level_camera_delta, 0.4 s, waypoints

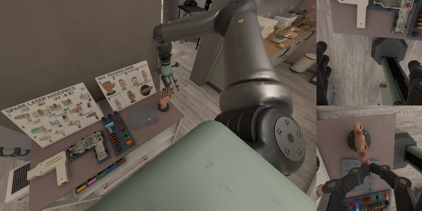R 57 492 545, 10 99 -14, 55 -17 -82, 0, tips 0 -7 143, 23 96 134, 0 6 146, -23 98 133. L -491 356 39, 0 100 0, 82 0 57, 126, tips 0 76 145, 23 -74 147, 0 -74 147, -23 -74 147. Base. Head -35 53. Camera 746, 0 80 60, 100 0 0

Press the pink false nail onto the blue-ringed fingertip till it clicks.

R501504500500500500500t500500500i500500501m500498499r500499501 L500500501500500500500 B500500500
